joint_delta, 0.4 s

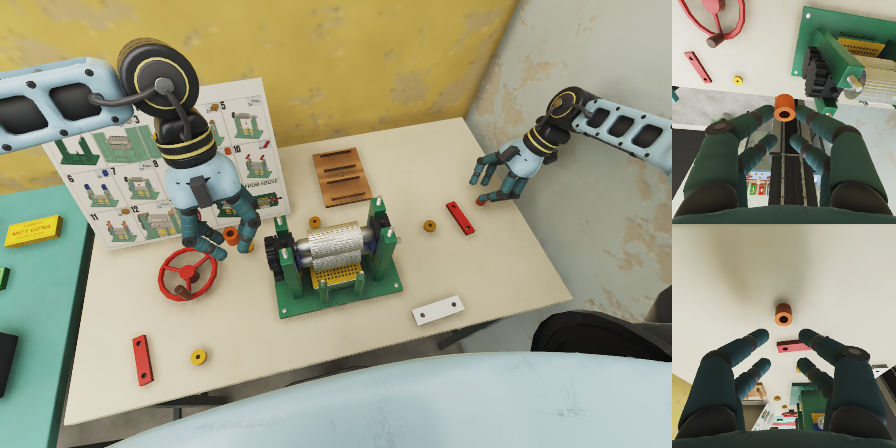R joints 60 68 -85 64 -66 69 -14, 458 -451 62, 0 37 -93, -100 1 0, 30, tips 19 -23 132, 19 23 131, -19 23 131, -19 -23 131. L joints 97 35 -99 107 -65 89 -13, 354 83 245, -36 -3 -93, 11 -99 -1, 18, tips 18 18 131, 19 -17 131, -19 -15 131, -19 15 131. Torso joints 768. Base. Camera 119 -17 651, 48 -12 -87, -23 -97 0

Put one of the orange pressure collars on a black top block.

R500499499503497496503499t500500499i500500499m500500500r500500499 L495350519407518508494497t500499500i500502500m500500500r500500500 B500500500
